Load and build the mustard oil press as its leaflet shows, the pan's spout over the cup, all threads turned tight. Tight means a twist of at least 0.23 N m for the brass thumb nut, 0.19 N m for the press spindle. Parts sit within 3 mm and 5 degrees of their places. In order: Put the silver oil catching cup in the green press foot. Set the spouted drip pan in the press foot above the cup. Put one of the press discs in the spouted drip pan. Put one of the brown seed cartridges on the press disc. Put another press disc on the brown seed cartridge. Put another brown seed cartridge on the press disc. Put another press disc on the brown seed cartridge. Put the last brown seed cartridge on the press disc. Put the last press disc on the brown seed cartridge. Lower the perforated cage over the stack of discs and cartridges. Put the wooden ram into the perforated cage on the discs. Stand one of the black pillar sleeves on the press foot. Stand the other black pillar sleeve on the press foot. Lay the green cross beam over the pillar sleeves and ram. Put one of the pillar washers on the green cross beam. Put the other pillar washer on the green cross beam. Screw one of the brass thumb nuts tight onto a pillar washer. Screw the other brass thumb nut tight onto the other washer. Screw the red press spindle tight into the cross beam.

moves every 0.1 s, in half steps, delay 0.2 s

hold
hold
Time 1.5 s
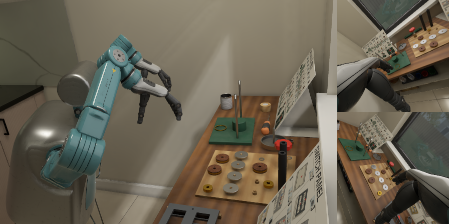C523 R481600481500600500600500503096t515488623i524605624m506606625e438590421 L474608572500600500400500497096t515512623i524395624m506394625e437587638

Li501500500
Li502500500m501500500
Lm502500500
Li502500500
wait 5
Ri501500500
Ri502500500m501500500
Rm502500500
Rm502500500
hold
Ri501500500
hold
hold
hold
R500502500 L500502500
Re497496498 Le499496502
hold
R500500500e496490495 L500500500e495490504
Re494490494 Le495488504
Re492486493 Le492486505
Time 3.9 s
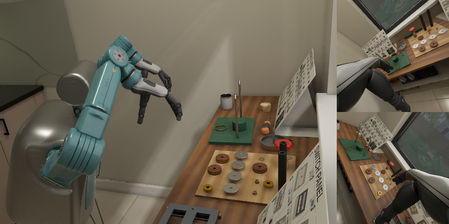C523 R481600481500600500600500503096t515488623i524605624m506606625e437589420 L474608572500600500400500497096t515512623i524395624m506394625e437587638

Re492488493 Le492488505
Re490484494 Le492484505
Re490482494 L500502500e492482505
R500502500e488480493 Le491480506
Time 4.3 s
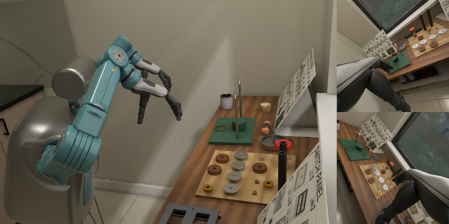C523 R481600481500600500600500503096t515488623i524605624m506606625e435586419 L474608572500600500400500497096t515512623i524395624m506394625e435583639

Re488480493 Le491480506
Re488478493 Le490478505
Re488476493 Le490476505
Re486474492 Le490474505
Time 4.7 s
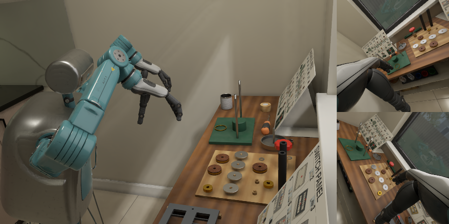C523 R481600481500600500600500503096t515488623i524605624m506606625e433582417 L474608572500600500400500497096t515512623i524395624m506394625e433579640

Re486472492 Le490474505
Re485472493 Le490472505
Re485470493 Le489472503
Re487472494 Le491474504
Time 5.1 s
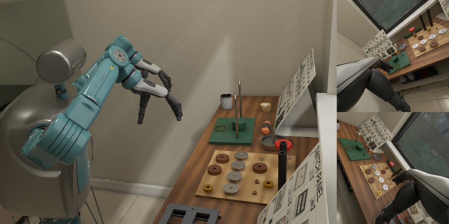C523 R481600481500600500600500503096t515488623i524605624m506606625e430576416 L474608572500600500400500497096t515512623i524395624m506394625e431573641

Re489472495 Le492474502
Re489472495 Le492472502
Re489470495 Le492472502
Re489468495 Le492472502
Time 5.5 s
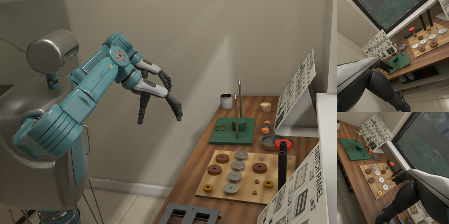C523 R481600481500600500600500503096t515488623i524605624m506606625e428570415 L474608572500600500400500497096t515512623i524395624m506394625e429568641

Re488468497 Le493472500
Re489472498 Le494472499
Re492474498 Le494476499
Re494474499 Le496476500
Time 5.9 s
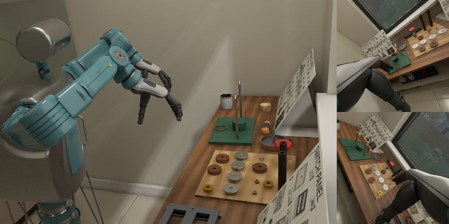C523 R481600481500600500600500503096t515488623i524605624m506606625e425563414 L474608572500600500400500497096t515512623i524395624m506394625e428562641

Re491470499 Le497474498
R497500501e493470500 Le494474499
Re494474499 Le497478498
Re496474500 Le497476498
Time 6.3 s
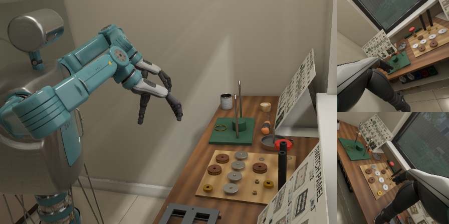C523 R481600481500600500600500503096t515488623i524605624m506606625e424557414 L474608572500600500400500497096t515512623i524395624m506394625e427557641

R500498500e495468501 L500498500e495472497
Re495468501 Le495472497
Re496474502 Le497478498
Re497480501 Le497482498
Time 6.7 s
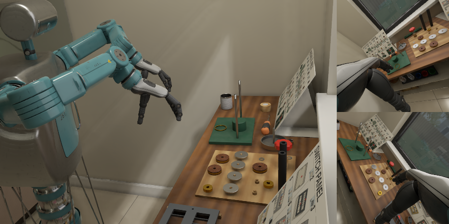C523 R481600481500600500600500503096t515488623i524605624m506606625e423553414 L474608572500600500400500497096t515512623i524395624m506394625e426553641

Re497484501 Le498486499
Re497484501 Le498486499
R500498500e499486502 L500498500e499488497
Re499486502 Le499488497
